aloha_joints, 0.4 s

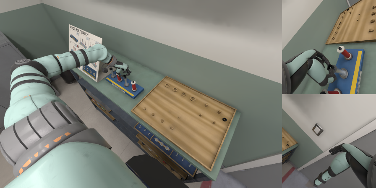R joints 104 99 -51 105 140 -117 75, 406 -350 507, 0 0 -100, 100 0 0, 81, tips 13 -10 103, 18 89 104, 3 90 105. L joints 5 86 -13 89 125 -54 -29, 429 498 100, 0 0 -100, -85 53 0, 6, tips 15 -25 90, 15 -51 92, 6 -37 54. Torso joints 279. Base. Head 40 47. Camera 98 52 582, 45 44 -77, 64 -76 -6
[0.087, 1.500, -0.235, 1.559, 2.183, -0.936, -0.502, 0.08, 0.015, -0.025, 0.090, 0.015, -0.051, 0.092, 0.006, -0.037, 0.054, 1.811, 1.729, -0.897, 1.840, 2.437, -2.041, 1.302, 1.00, 0.013, -0.010, 0.103, 0.018, 0.089, 0.104, 0.003, 0.090, 0.105, 0.279, 0.000, 0.000, 0.000, 0.701, 0.819]

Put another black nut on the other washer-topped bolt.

[0.091, 1.491, -0.240, 1.554, 2.175, -0.934, -0.505, 0.00, 0.015, -0.028, 0.089, 0.016, -0.047, 0.090, 0.006, -0.037, 0.054, 1.811, 1.729, -0.897, 1.840, 2.437, -2.041, 1.302, 1.00, 0.013, -0.010, 0.103, 0.018, 0.089, 0.104, 0.003, 0.090, 0.105, 0.279, 0.000, 0.000, 0.000, 0.701, 0.819]
